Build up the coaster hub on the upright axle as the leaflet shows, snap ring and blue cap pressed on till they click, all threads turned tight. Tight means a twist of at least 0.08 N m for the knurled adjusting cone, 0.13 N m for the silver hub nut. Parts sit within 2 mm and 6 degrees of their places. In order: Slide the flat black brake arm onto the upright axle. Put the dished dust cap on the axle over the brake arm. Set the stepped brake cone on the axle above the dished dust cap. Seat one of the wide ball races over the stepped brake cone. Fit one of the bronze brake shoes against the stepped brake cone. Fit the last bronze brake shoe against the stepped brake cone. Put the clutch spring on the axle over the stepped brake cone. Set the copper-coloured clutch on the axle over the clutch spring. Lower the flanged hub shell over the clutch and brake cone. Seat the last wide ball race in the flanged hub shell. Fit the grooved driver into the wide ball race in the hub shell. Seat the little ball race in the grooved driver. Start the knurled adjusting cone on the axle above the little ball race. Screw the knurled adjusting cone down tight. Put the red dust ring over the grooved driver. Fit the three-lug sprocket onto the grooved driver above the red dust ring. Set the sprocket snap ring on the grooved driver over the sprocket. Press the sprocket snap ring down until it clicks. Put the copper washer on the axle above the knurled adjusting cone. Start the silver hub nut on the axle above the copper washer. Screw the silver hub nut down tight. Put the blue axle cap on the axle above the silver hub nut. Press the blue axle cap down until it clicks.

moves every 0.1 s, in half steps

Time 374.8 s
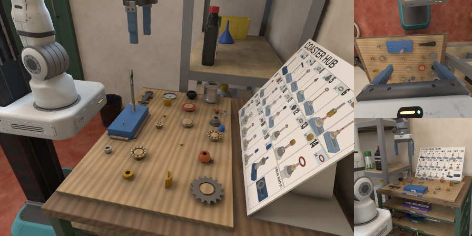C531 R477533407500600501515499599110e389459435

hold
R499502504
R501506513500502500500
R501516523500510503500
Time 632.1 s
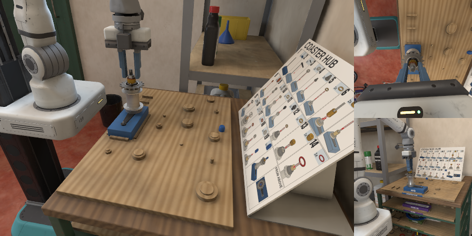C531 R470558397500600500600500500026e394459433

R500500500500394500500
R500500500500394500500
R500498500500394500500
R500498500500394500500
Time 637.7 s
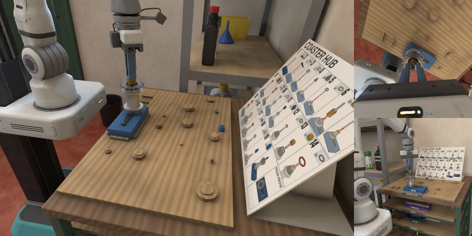C531 R470558397499600500540501408016e394459432

R500500500498522499500
R500500500498540499500
R500500500500530500500
R500500500500512500500
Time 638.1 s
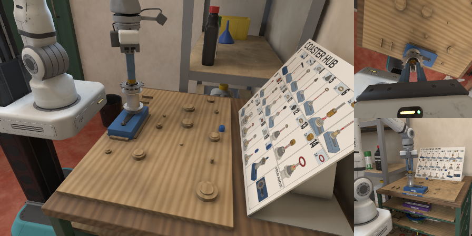C531 R470558397500600500523500403016e394459433

hold
hold
R500500500500502500510
R500500500500500500508
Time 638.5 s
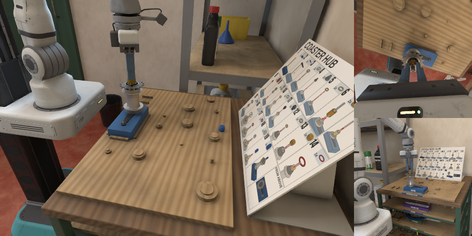C531 R470558397500600500522500402019e394459433

hold
hold
R498494499
R498482499
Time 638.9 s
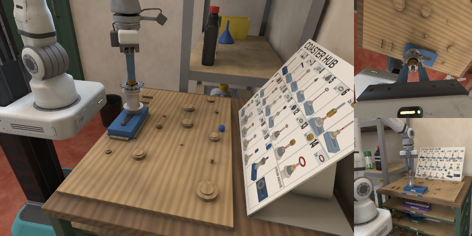C531 R470558397500600500522500402024e394459433

R508468499500500500509
R525456496
R550462491
R578482486500498500500
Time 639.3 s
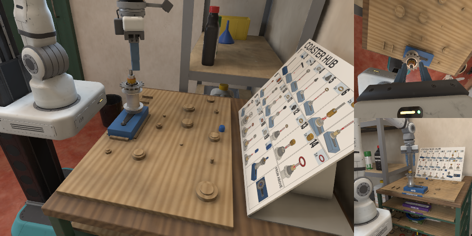C531 R476550396500600500522500402033e396459432

R597504480500494500500
R603522479500494500500
R601534481501494498500
R600540482501494498500
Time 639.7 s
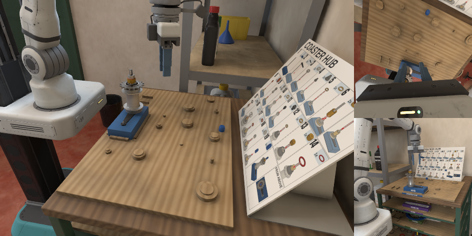C531 R497554392499600500526501403033e416463424

R599546481
R596550482500496497500
R593554482500494497500
R590558483500494500500
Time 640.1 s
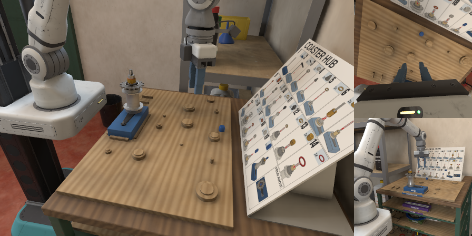C531 R518564388500600501530501404033e436473418

R585562484500494500500
R576562485
R560558488500498497500
R542550493
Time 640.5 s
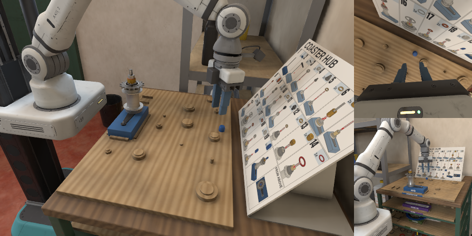C531 R535578385499600501532501405033e452485413

R523538494
R510526497
R501516498
R500508500
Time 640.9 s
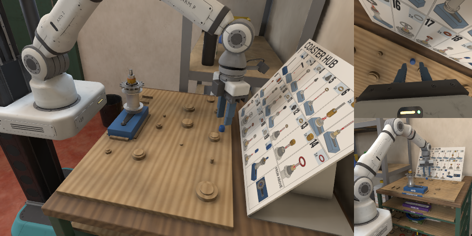C531 R538584384500600501532501405033e456489412

R500504500
hold
hold
hold
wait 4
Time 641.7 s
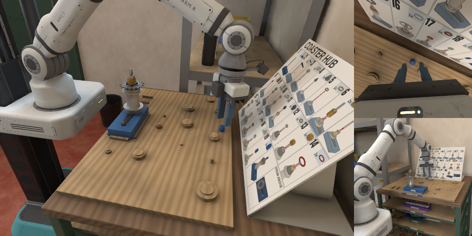C531 R538585384500600501532500405033e456489412

R499510502
R499520502
R499528502
R500532500
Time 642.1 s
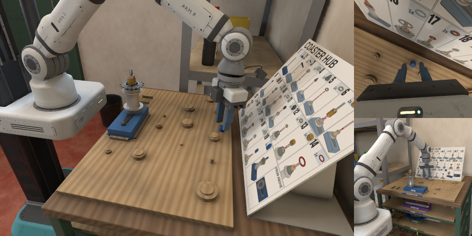C531 R538590384500600500532500405033e457490411

R500526500
R500516500
hold
R498502499
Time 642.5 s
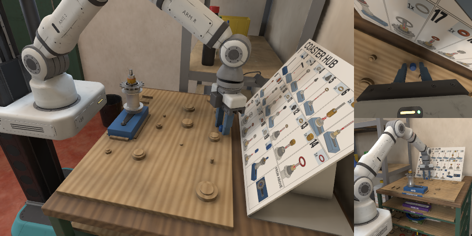C531 R538593384500600500532500405033e459491411

R498500499500500500477
hold
hold
hold
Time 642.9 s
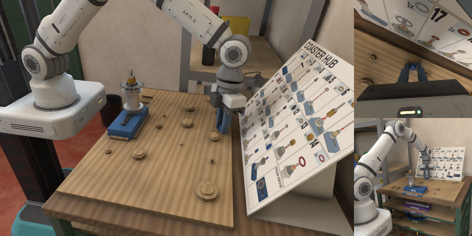C531 R538593384500600500532500405017e458491411

hold
hold
hold
R500500500500500500494
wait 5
R500490500
R499478502
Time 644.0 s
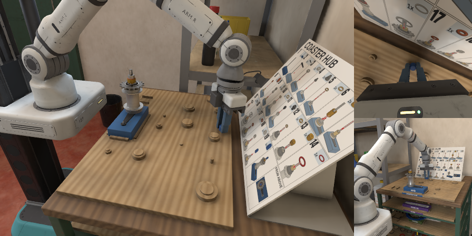C531 R538592384500600501532501405016e458491411

R492462501
R481450503
R457438509
R435432513
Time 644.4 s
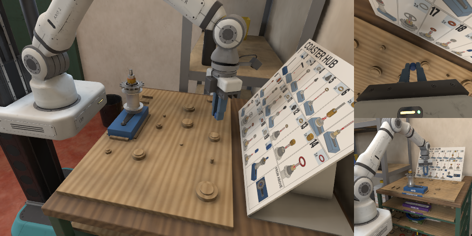C531 R531580386500600500532500405016e452485413

R418432516
R411438516
R408444516
R405446517
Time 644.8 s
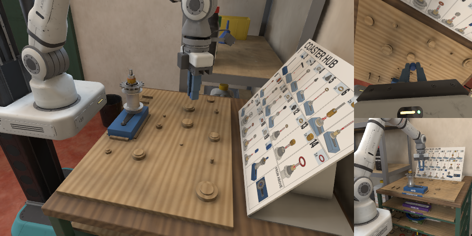C531 R512567389501600500532500405016e434471418

R404448518
R403452520
R401454519
R401456519
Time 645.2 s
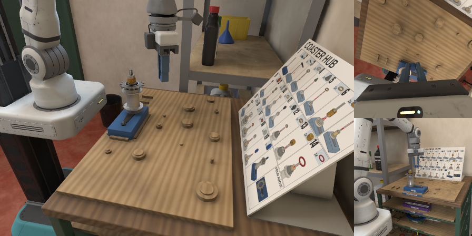C531 R491556393501600500533500405016e413462425

R405462517
R414468515
R429476514
R446486511
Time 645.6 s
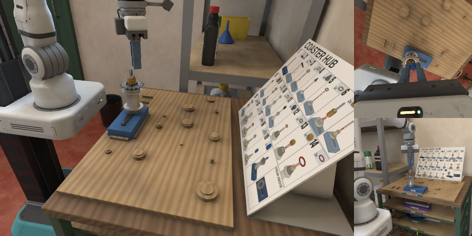C531 R473550396501600500532500405016e395459432

R469498505
R486504502
R494506501
R497506500
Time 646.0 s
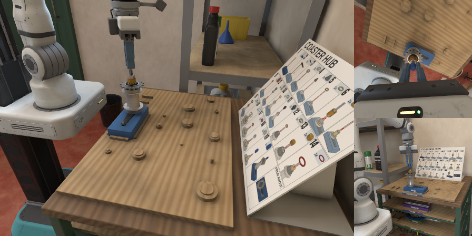C531 R470551397500600501532501405016e391459434

hold
hold
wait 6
R501502498
R501506498
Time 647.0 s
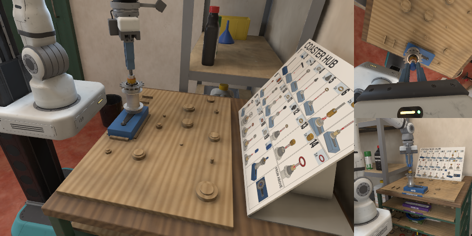C531 R470551396500600501533501405016e391459434

R500510500
R499512502
R500514500
R500514500
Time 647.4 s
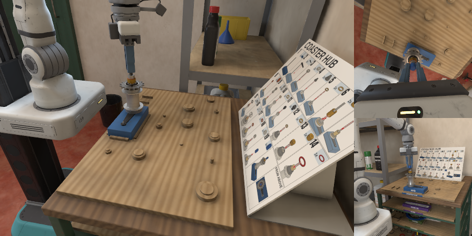C531 R470554396500600501532501405016e392459433

R500512500
hold
hold
hold
R500500500500500500510
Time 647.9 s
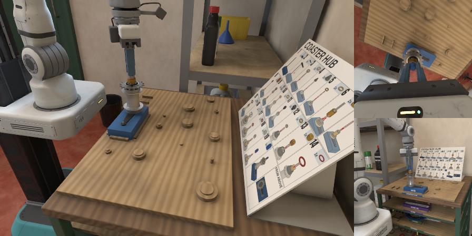C531 R470555397500600501532501405016e393459433

R500500500500500500508
hold
hold
R500496500
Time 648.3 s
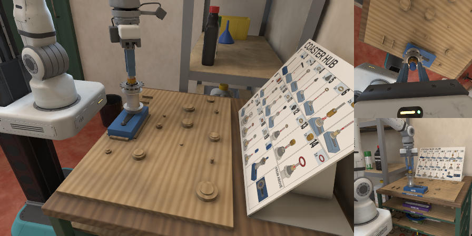C531 R470555397500600501532501405024e393459433

R500490500
R500484500
R500480500
R500480500
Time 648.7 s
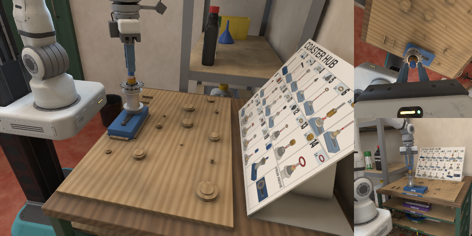C531 R470552396500600501532500405024e391459434

R500484500
R500490500
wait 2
R500500500500500500482
hold
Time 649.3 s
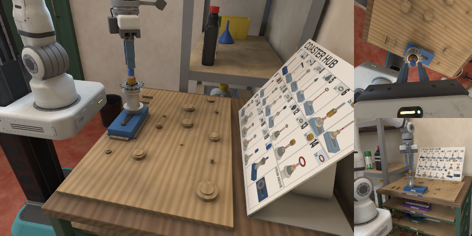C531 R470550397500600501532500405024e391459434

hold
hold
hold
hold
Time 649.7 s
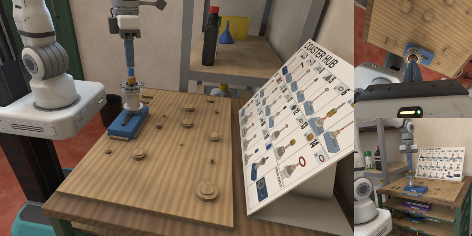C531 R470550397500600501532500405002e391459434

hold
R500504500
R500510500
R500512500
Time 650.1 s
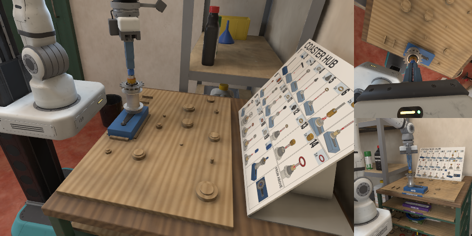C531 R470551397500600501532501405002e391459434

R500514500
R500518500
R500524500
R501528498
